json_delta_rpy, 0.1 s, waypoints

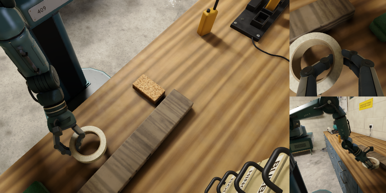R 504 -271 930, 61 -31 -73, -47 -88 -1, 10, tips 0 -12 120, 10 12 122, -10 13 122. Camera 771 -270 1595, -29 37 -88, 76 65 2

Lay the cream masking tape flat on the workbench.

{"arm": {"position": {"x": 4.2, "y": -9.3, "z": -23.0}, "rotation": {"roll": -0.1, "pitch": -0.1, "yaw": -1.8}, "grip": 0.00, "thumb": {"thumb_x": 0.0, "thumb_y": 19.1, "thumb_z": -10.0}, "index": {"index_x": 0.0, "index_y": -15.9, "index_z": -6.9}, "middle": {"middle_x": 0.0, "middle_y": -16.0, "middle_z": -7.0}}}
